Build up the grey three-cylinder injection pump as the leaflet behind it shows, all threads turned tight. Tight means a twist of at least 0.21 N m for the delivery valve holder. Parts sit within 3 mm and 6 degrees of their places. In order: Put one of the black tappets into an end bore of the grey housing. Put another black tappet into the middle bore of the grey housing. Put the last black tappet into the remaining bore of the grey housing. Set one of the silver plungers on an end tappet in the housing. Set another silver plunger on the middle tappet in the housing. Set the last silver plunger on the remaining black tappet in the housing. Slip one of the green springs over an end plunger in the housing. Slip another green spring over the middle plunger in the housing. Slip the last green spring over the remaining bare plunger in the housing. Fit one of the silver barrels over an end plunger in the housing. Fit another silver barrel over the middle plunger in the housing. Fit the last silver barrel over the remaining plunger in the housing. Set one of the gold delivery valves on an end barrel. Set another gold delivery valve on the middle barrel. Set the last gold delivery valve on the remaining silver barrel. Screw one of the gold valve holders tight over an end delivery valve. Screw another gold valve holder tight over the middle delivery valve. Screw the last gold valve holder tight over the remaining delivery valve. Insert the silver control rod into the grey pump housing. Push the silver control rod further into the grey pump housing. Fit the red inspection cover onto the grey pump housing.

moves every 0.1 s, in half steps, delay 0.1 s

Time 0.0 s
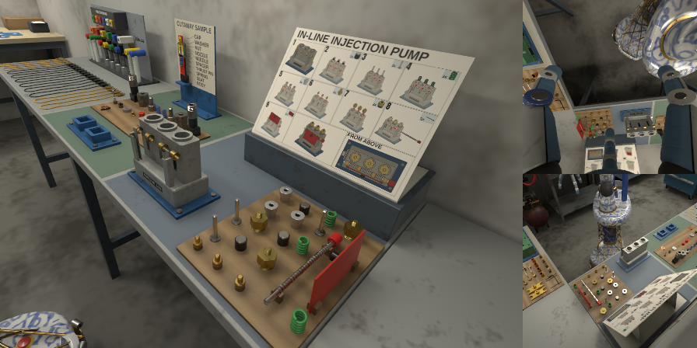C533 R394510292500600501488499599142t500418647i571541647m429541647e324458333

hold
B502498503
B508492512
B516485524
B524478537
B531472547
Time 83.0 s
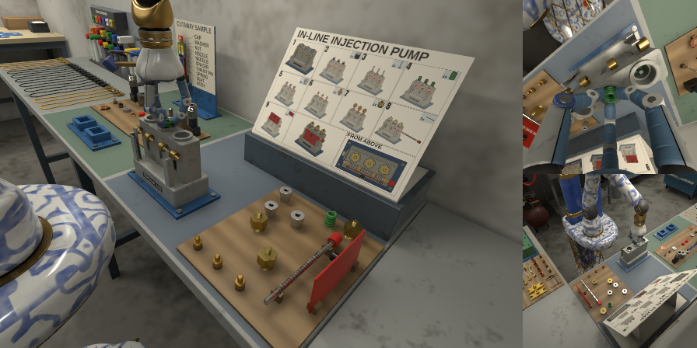C533 R453566400500600500531500595017t500484645i515508646m486508646e420460338

Ri501500500m499500500
Rt500499499i502501499m499501499
Rt500498499i502501499m498501499
Rt500498500i502501500
Rm498501500
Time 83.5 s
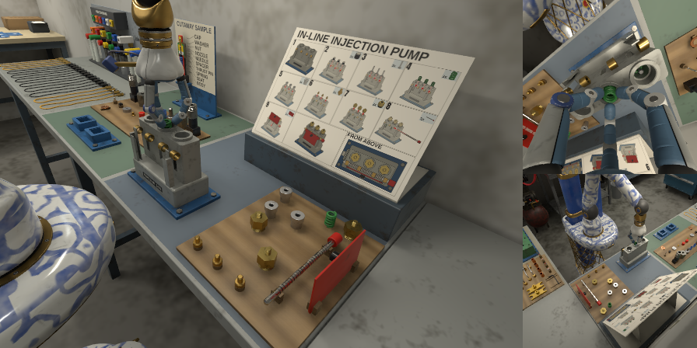C533 R453566400500600500531500595022t500481645i517509646m484509646e420460338

Rt500498501i502501501m498501501
Rt500498501m498501501
Ri501501500m498501501
Ri501501500
Rt500499500
hold
R514494494t500498500i502501500m498501500
R538482485500502500500t500498500
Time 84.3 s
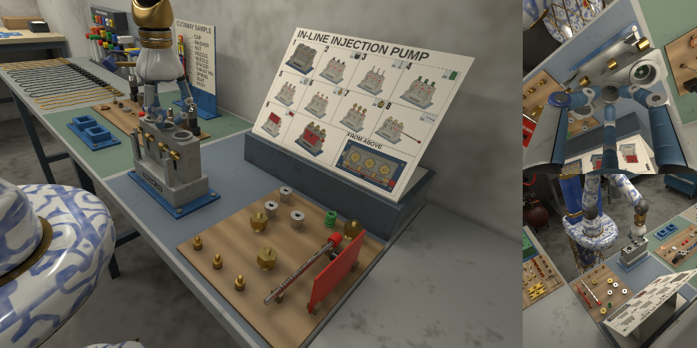C533 R453566400500600500531500595029t500477646i520511646m481511647e420460338

R562480475500504500500
R583490467500506500500
R597498463500508500500
R602500463500508500500
R600500462500508500500
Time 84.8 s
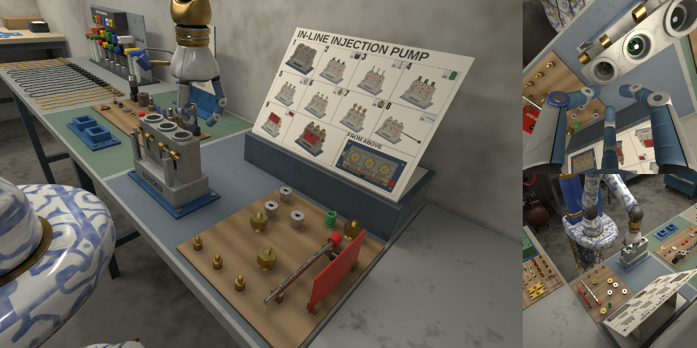C533 R474563392500600500536500593033t500476646i521512646m479512647e425461338

R600500462499508497500
R599500464499508497500
R599504464501506498500
R597512463501506498500e550526522
R595522465500508500500
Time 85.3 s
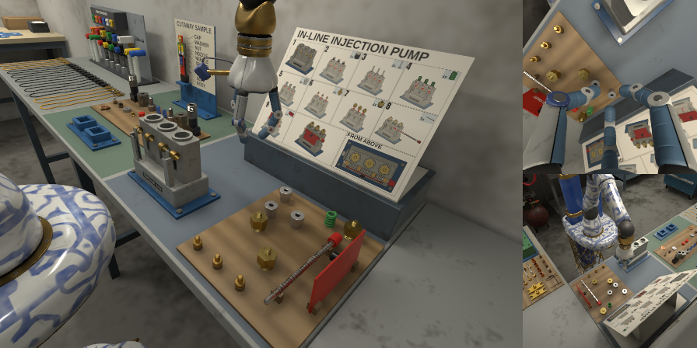C533 R502564382499600500542500591033t500476646i521512646m479512647e438465343

R590534467498508499500
R587548469499508497500
R582558471501508498500
R576566471501508498500
R573570473501508498500
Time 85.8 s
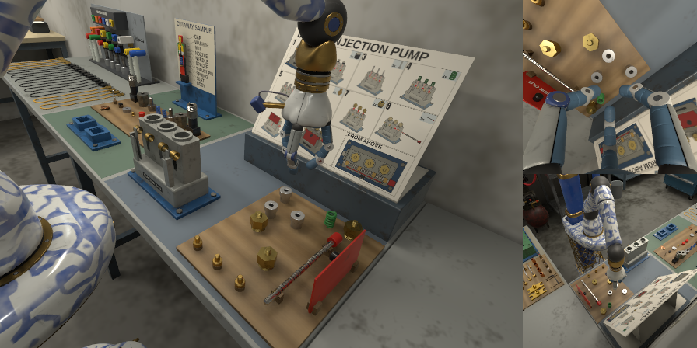C533 R527576373499600500549501587033t500476646i521512646m479512647e456477349

R573570475501506498500
R565564478501506498500
R549548484501506496500
R530530491
R514514496
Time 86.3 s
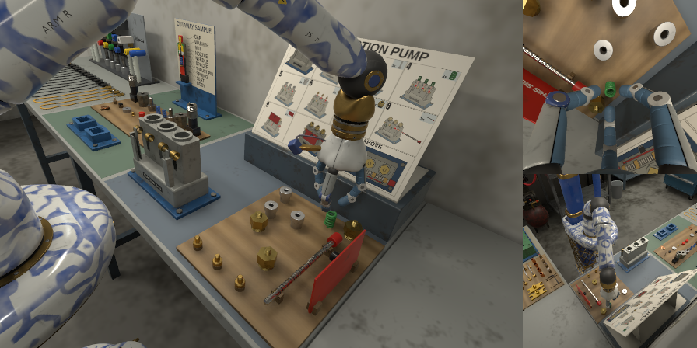C533 R544592367499600500554500584033t500476646i521512646m479512647e472492349

R504504499
hold
hold
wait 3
R501512504500510500500
R503524505500516500500
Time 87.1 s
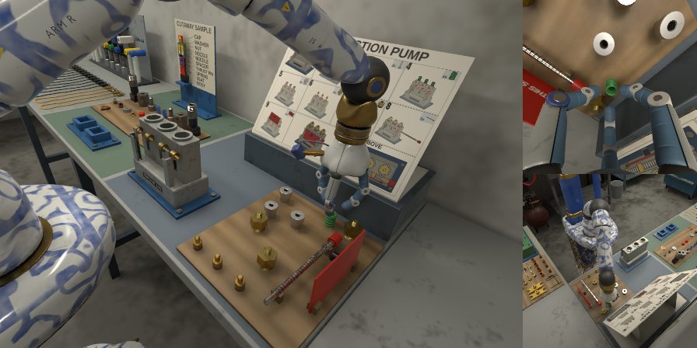C533 R545593367500600500554500584033t500476646i521512646m479512647e474494349

R503528505500512500500
R501524503500506500500
hold
R500502500
Rt500502500i498499500m502499500
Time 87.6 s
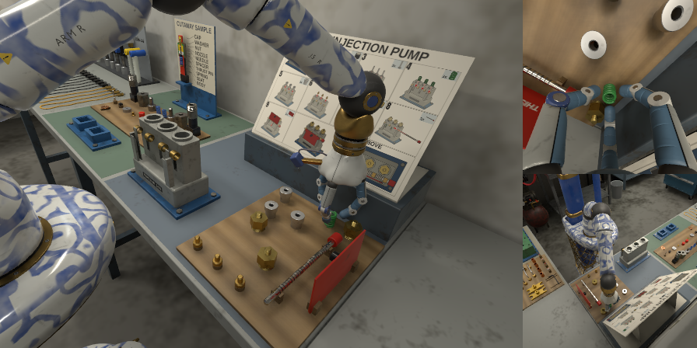C533 R545599367500600500561500579033t500476646i521512646m479512647e475498351

Rt500504500i496498500m504498500
Rt500504500i496498500m504498500
Rt500504500i496498500m504497500
Rt500504500i496498500m504497500
Rt500504500i496498500m504498500
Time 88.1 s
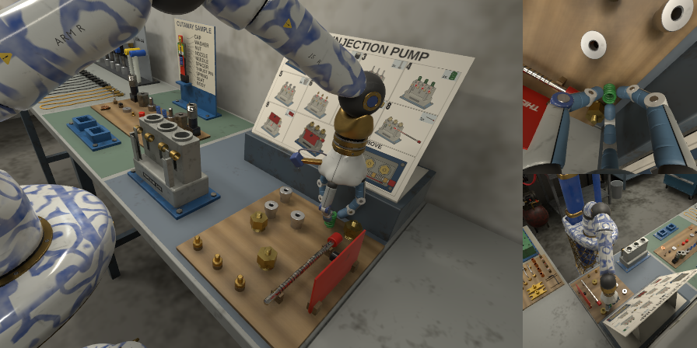C533 R545599367500600500561500579023t500481646i517510647m484509647e475498351

Rt500502499i497498498m504498498
Rt500505498i493496496m507496496
Rt500507497i491495495m509495495
hold
Rt500506497i491495496
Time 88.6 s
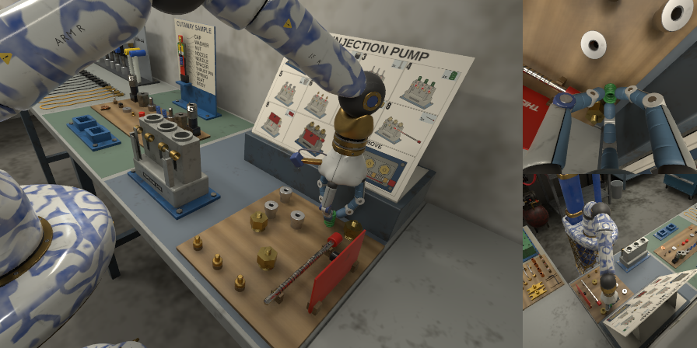C533 R545599367500600500561500579017t500483646i515508646m486508646e475498351

hold
Rt500506497m509495496
R498494499i491494495m509495495
R489468503i490494495
R472440508
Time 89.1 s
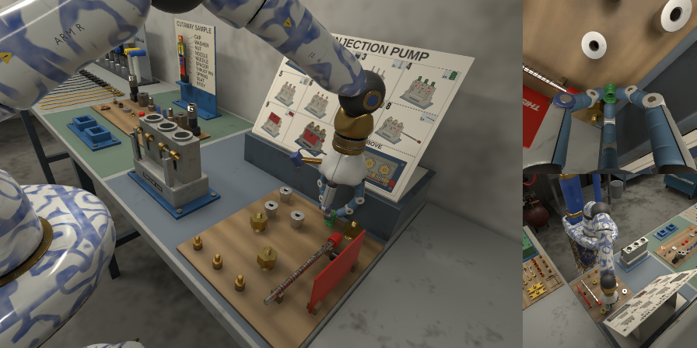C533 R545598367500600500561500579017t500483646i515508646m486508646e475497351

R445432514
R423436520
R413438523
R413440525
R411440525
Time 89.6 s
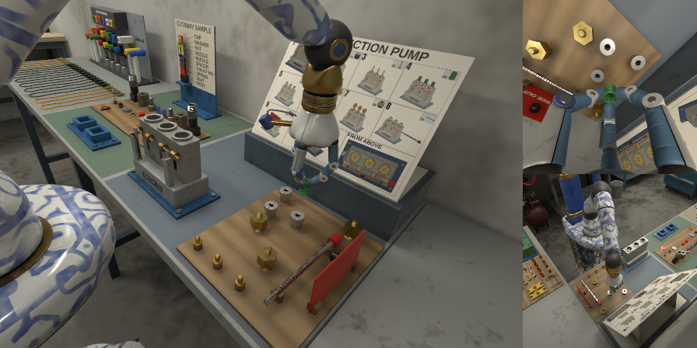C533 R527580372501600500561499579017t500483646i515508646m486507646e460481350

R411442523
R411442525
R413442525
R408446526
R404454527
